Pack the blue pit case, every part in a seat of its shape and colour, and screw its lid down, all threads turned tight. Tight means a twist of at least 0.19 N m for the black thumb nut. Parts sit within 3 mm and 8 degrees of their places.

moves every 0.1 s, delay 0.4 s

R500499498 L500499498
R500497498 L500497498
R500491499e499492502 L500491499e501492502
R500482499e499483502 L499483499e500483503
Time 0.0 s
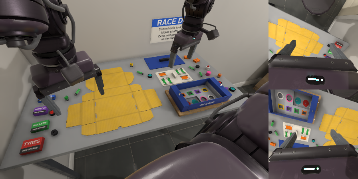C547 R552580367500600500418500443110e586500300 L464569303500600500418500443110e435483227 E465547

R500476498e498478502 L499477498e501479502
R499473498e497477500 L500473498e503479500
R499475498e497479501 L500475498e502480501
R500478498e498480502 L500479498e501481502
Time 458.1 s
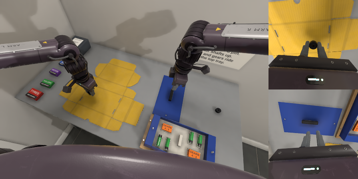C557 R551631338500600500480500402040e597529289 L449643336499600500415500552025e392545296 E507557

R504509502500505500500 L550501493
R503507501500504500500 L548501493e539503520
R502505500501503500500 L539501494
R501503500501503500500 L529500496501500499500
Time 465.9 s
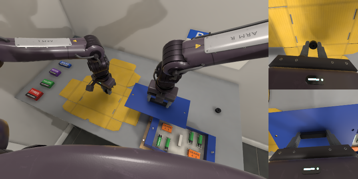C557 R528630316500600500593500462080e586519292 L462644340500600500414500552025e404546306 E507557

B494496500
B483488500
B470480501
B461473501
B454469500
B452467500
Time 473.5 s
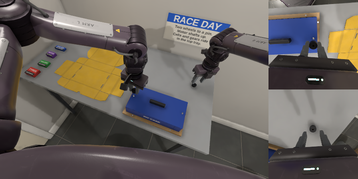C557 R588650362499600500599501513041e595548294 L495633335500600500414500551025e429535319 E507557

L499499499
R498498498 L498499499
hold
hold
R498499499
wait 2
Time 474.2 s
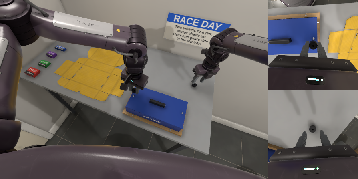C557 R588650362499600500599501513041e595548294 L495632335500600500414500551025e429535319 E507557

R499504499 L497506498
R499511499 L496513496
R499517499 L497516497
R499520500500500499500 L498514499
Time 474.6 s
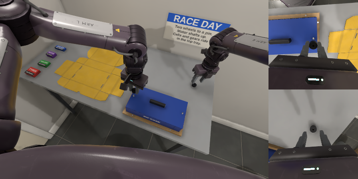C557 R588650362499600500599501513041e595548294 L495633335500600500414500551025e429535319 E507557

R498517499 L499511499
R499511498 L499507498
R499504499 L499503498
hold
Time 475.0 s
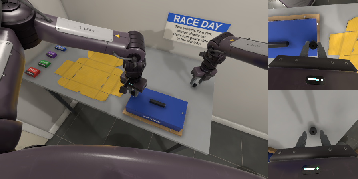C557 R588658363500600500599500513041e593552296 L494639335500600500414500551025e429538320 E507557

hold
hold
R499499498500500500460
hold
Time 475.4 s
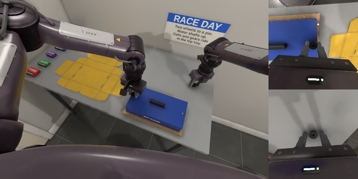C557 R588660363500600500599500513041e592554296 L494641334500600500414500551025e429540320 E507557

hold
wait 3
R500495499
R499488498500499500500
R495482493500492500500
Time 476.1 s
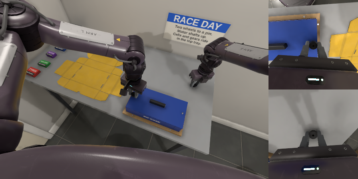C557 R588660363500600500599500513024e592554296 L494641334500600500414500551025e429540320 E507557

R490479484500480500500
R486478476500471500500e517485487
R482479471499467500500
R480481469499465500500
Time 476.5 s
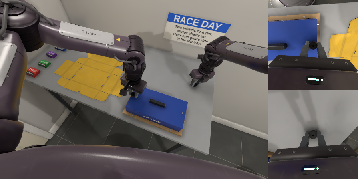C557 R587657362500600500599500515024e594551295 L494641335500600500414500551025e429540320 E507557

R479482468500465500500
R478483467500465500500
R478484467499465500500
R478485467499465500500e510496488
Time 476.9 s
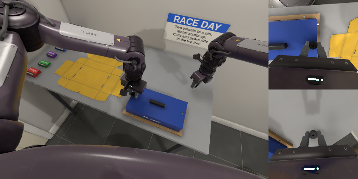C557 R581649352500600500582500557025e602543288 L494641334500600500414500551025e429540320 E507557

R478485467500465500500e509496488
R479486466499465500500
R479486467499465500500
R478487467500465500500
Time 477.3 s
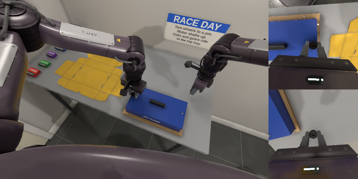C557 R570641336500600500535500594024e608538281 L494641335500600500414500551025e429540320 E507557

R478489467500465500500
R480491470499469500500
R484495476499476500500
R489498484500484500500e497495502
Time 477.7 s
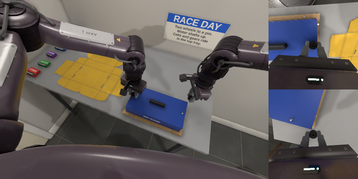C557 R562635324500600500488500599024e610533276 L494641335500600500414500551025e429540320 E507557

R494499491500491500500
R497500496
R498500498500499500500
hold
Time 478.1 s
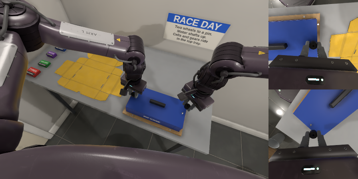C557 R555633312500600500448500585024e610531275 L494641335500600500414500551025e429540320 E507557

hold
hold
hold
hold
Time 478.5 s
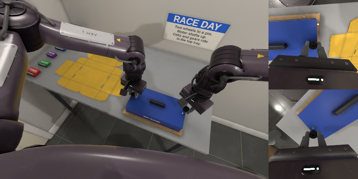C557 R554633311500600500443500582024e610531275 L494641335500600500414500551025e429540320 E507557

R500500500
hold
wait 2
R498506498
R498513497
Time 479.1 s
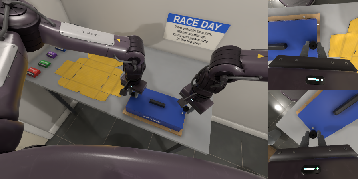C557 R554633311500600500443500582024e610531275 L494641335500600500414500551025e429540320 E507557

R498516498
R499514499
R499510499
R499507499
hold
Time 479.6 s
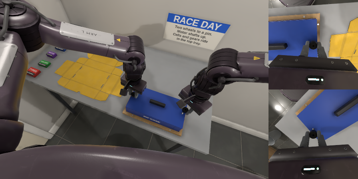C557 R554637311500600500443500582024e609533277 L494641335500600500414500551025e429540320 E507557

R500501499
hold
hold
hold
